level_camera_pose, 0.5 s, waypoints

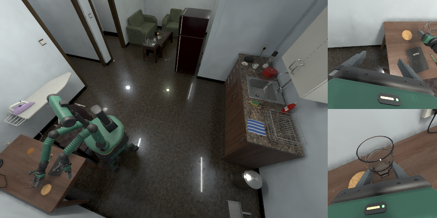R -1383 1516 63, -43 59 -69, -85 0 53, 62. L -949 1311 143, -28 87 -41, -82 0 57, 110. Base. Camera 2339, 0 82 57, 100 0 0
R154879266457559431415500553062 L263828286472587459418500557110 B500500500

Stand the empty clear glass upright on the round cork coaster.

R176879255464559427410500544057 L263828286471587459418500557110
